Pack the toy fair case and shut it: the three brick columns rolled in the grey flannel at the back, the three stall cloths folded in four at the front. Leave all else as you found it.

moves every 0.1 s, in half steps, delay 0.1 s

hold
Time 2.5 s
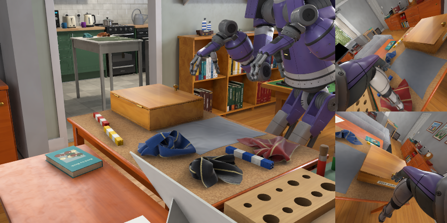C517 R544571625500600500403500477096t515488623i521606624m504606625r487607622e612577654 L586557532500600500597500523096t515512623i521394624m504394625r487393622e666556535

Re494502508
Re484506520
hold
hold
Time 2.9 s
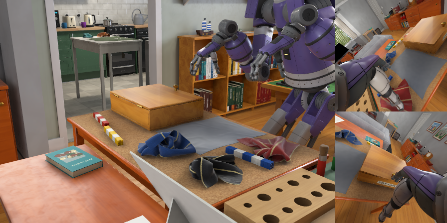C517 R544571625500600500403500477096t515488623i521606624m504606625r487607622e610578657 L586557532500600500597500523096t515512623i521394624m504394625r487393622e666556535

hold
hold
B503501504
B513505515
B527512532
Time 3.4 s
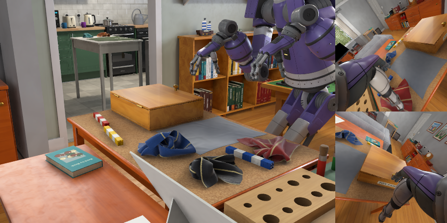C517 R543571623500600500403500475096t515488623i521606624m504606625r487607622e608578655 L587556531500600500597500525096t515512623i521394624m504394625r487393622e666556534

B540519548
B549524560
B555527568
B556527569
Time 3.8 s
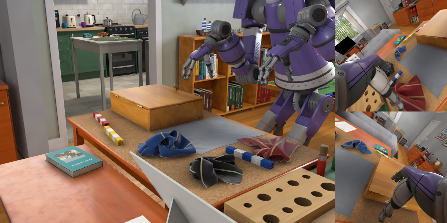C517 R531571593500600500408500460096t515488623i521606624m504606625r487607622e591578635 L588557508500600500592500540096t515512623i521394624m504394625r487393622e667556525

B552525564
B545522555
B534516542
B522510528
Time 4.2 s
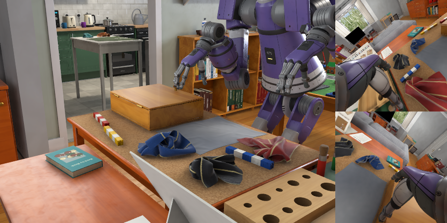C517 R524572560500600500416500446096t515488623i521606624m504606625r487607622e576578612 L594557486500600500584500554096t515512623i521394624m504394625r487393622e669556515

hold
hold
hold
hold
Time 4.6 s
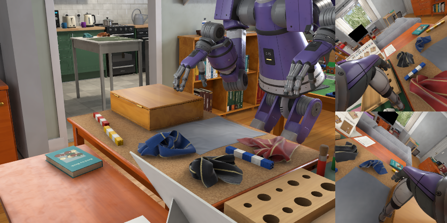C517 R524571557500600500417500444096t515488623i521606624m504606625r487607622e575578610 L596557485500600500583500556096t515512623i521394624m504394625r487393622e670556515

hold
hold
hold
hold
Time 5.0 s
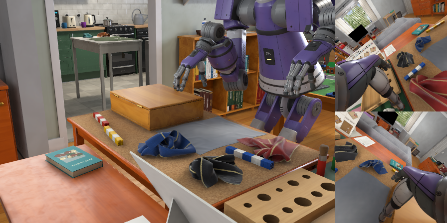C517 R524571557500600500417500444096t515488623i521606624m504606625r487607622e575578610 L596557484500600500583500556096t515512623i521394624m504394625r487393622e670556515

E488506
E462519
E434533
E419540
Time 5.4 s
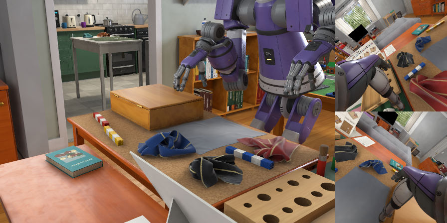C517 R524571557500600500417500444096t515488623i521606624m504606625r487607622e575578610 L596557484500600500583500556096t515512623i521394624m504394625r487393622e670556514

E428536
hold
hold
hold
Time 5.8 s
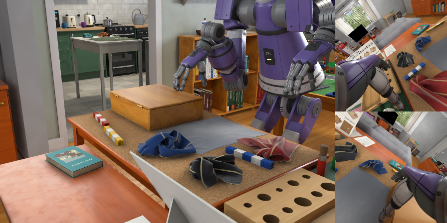C517 R524571557500600500417500444096t515488623i521606624m504606625r487607622e575578610 L596557484500600500583500556096t515512623i521394624m504394625r487393622e670556514

hold
hold
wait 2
R486502496t500504501i500496501m500496500r500496500e479502505 L493506500t500496501i500504501m500504500r500505500
R470504492499502502500t500510501i500490501m500490500r500490500e453502512 L484512502t500490501i500510501m500510500r500510500
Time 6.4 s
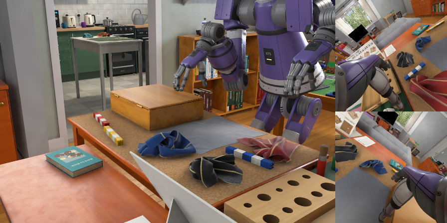C517 R524571557500600500417500444096t515488623i521606624m504606625r487607622e573578610 L596557484500600500583500556096t515512623i521394624m504394625r487393622e670556514

R447508489t500511501i500488501m500488500r500488500e433500518 L476520503500498500500t500489501i500512501m500512500r500512500
R433510484499502502500t500512500i500488500m500488500r500488500e421494521 L469526503500496500500t500487500i500512500m500512500r500512500
R426510481499504502500t500512500i500489500m500488500r500488500e414488524 L466530504t500488500i500511500m500512500r500512500
R427510483499504502500t500512500i500489500m500488500r500488500e417484524 L466530504500496500500t500488500i500511500m500512500r500512500
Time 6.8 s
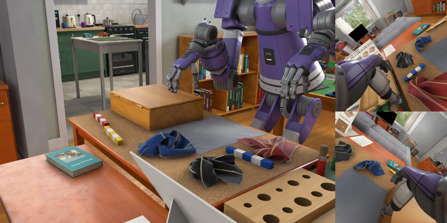C517 R512573554499600500416499445075t515502624i521591626m504592625r488593622e558577614 L590561485500600500582500557075t515498624i521409626m504408625r488408622e668557514

R426510484498504503500t500512500i500489500m500488500r500488500e420482526 L466530504t500493500i500511500m500512500r500512500
R427510483t500506500i500498500m500499500r500495500e424478526 L466530504t500495500i500505500m500505500r500505500
R426510481496502502500t501519498i500491499m500496499r500496500e426472525 L465530505499498502500t500496500i500504500m500505500r500504500
R427508483497504501500t500501500i500498500m500497500e429468522 L466528504500496500500m500502500
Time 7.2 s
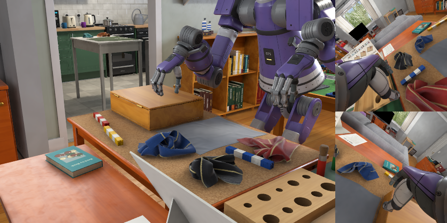C517 R497575550498600499415497447053t515514624i521581626m504582625r488581622e542572619 L583568485500600500581500558054t515489624i521420626m504419625r488419622e665559513

R427510483499504502500t500509499i500492499m500494499e432464522 L466530504500496500500t499500500i500501500m500501500
R429510484498502503500t499493500i500501500m500498500e437462518 L466528504t500492499i500506499m500503499
R427510483498502503500t500496500e446464512 L466530504500498500500t500498500i500501500m500501500
R427510483498504503500e461468498 L466530504500496500500t501494500i500503500m500502500
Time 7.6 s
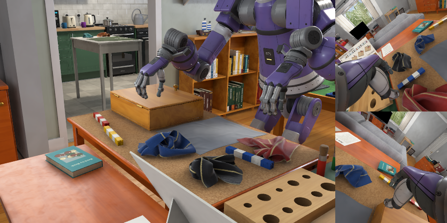C517 R482577547496600498414496450042t515519624i521576625m504578625r488579622e528564622 L576574486501600500580500560046t515484624i521424625m504422625r488421622e660561512

R427510483498504503500 L466528504t500502500i500497500m500499500
R429512481496504502500 L466530504499498502500t500502500i500498500m500499500
R430516482e479472481 L467532502499498502500
R435520483498502503500e472466488 L469534503502496501500
